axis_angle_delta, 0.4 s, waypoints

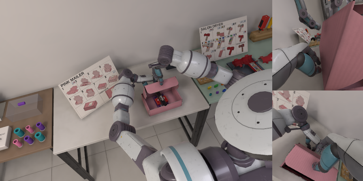R 704 23 1084, -28 0 -96, 96 3 -28, 46, tips 21 24 153, 30 90 155, 6 91 155. L 776 42 917, -27 -31 -91, -19 94 -27, 7, tips 22 -44 154, 30 -72 155, 6 -72 154. Base. Camera -107 327 2029, 63 -11 -77, -29 -95 -11

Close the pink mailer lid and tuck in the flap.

right position: -3.0 -0.1 -3.7; rotation: 0.01 -1.00 0.00 15.8; gripper: 4.5; thumb: 0.0 0.2 0.0; index: 0.0 -0.1 0.0; middle: 0.0 0.0 0.0
left position: 0.0 0.0 0.0; gripper: 0.7; thumb: 0.0 0.1 -0.1; index: 0.0 0.0 0.0; middle: 0.0 0.0 0.0
base: 0.0 0.0 0.0
